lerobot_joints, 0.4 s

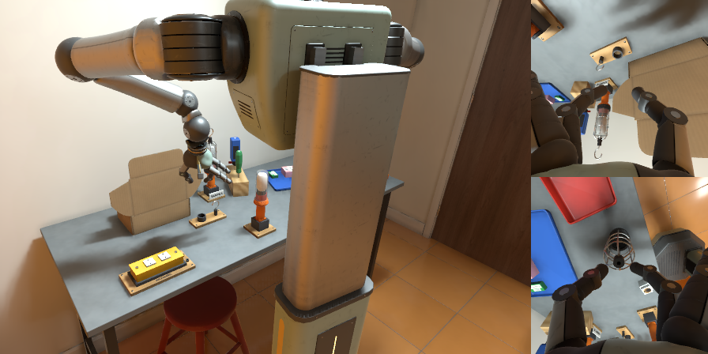R joints 83 66 -123 88 -50 -2 -58, 442 -488 911, 0 0 -100, -99 17 0, 30, tips 0 -25 145, 23 103 129, 0 23 146, -23 101 130. L joints 82 34 -118 119 -49 -43 55, 459 101 978, 40 -13 -91, 33 94 1, 34, tips 0 27 145, 23 -103 129, 0 -25 147, -23 -102 129. Torso joints 928. Camera -588 459 1518, 77 -46 -43, -49 -87 5
{"right_j1.pos": 82.7, "right_j2.pos": 66.1, "right_j3.pos": -123.3, "right_j4.pos": 87.7, "right_j5.pos": -50.0, "right_j6.pos": -1.8, "right_j7.pos": -58.3, "right_grip.pos": 24, "right_thumb_x.pos": 0.0, "right_thumb_y.pos": -25.0, "right_thumb_z.pos": 144.8, "right_index_x.pos": 23.0, "right_index_y.pos": 103.0, "right_index_z.pos": 128.8, "right_middle_x.pos": 0.0, "right_middle_y.pos": 22.5, "right_middle_z.pos": 146.5, "right_ring_x.pos": -23.0, "right_ring_y.pos": 101.4, "right_ring_z.pos": 130.3, "left_j1.pos": 82.2, "left_j2.pos": 34.2, "left_j3.pos": -118.1, "left_j4.pos": 119.5, "left_j5.pos": -49.1, "left_j6.pos": -42.7, "left_j7.pos": 54.7, "left_grip.pos": 27, "left_thumb_x.pos": 0.0, "left_thumb_y.pos": 26.8, "left_thumb_z.pos": 145.2, "left_index_x.pos": 23.0, "left_index_y.pos": -102.6, "left_index_z.pos": 129.1, "left_middle_x.pos": 0.0, "left_middle_y.pos": -24.7, "left_middle_z.pos": 146.5, "left_ring_x.pos": -23.0, "left_ring_y.pos": -102.4, "left_ring_z.pos": 129.1, "t1.pos": 928.0}

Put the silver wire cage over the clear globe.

{"right_j1.pos": 79.2, "right_j2.pos": 64.3, "right_j3.pos": -123.2, "right_j4.pos": 85.1, "right_j5.pos": -46.4, "right_j6.pos": -1.7, "right_j7.pos": -57.9, "right_grip.pos": 15, "right_thumb_x.pos": 0.0, "right_thumb_y.pos": -16.0, "right_thumb_z.pos": 144.9, "right_index_x.pos": 23.0, "right_index_y.pos": 102.0, "right_index_z.pos": 128.8, "right_middle_x.pos": 0.0, "right_middle_y.pos": 19.0, "right_middle_z.pos": 146.5, "right_ring_x.pos": -23.0, "right_ring_y.pos": 102.4, "right_ring_z.pos": 129.3, "left_j1.pos": 82.2, "left_j2.pos": 34.2, "left_j3.pos": -118.1, "left_j4.pos": 119.6, "left_j5.pos": -49.1, "left_j6.pos": -42.8, "left_j7.pos": 54.8, "left_grip.pos": 27, "left_thumb_x.pos": 0.0, "left_thumb_y.pos": 26.7, "left_thumb_z.pos": 145.2, "left_index_x.pos": 23.0, "left_index_y.pos": -103.0, "left_index_z.pos": 129.4, "left_middle_x.pos": 0.0, "left_middle_y.pos": -24.9, "left_middle_z.pos": 146.8, "left_ring_x.pos": -23.0, "left_ring_y.pos": -103.3, "left_ring_z.pos": 129.4, "t1.pos": 928.0}
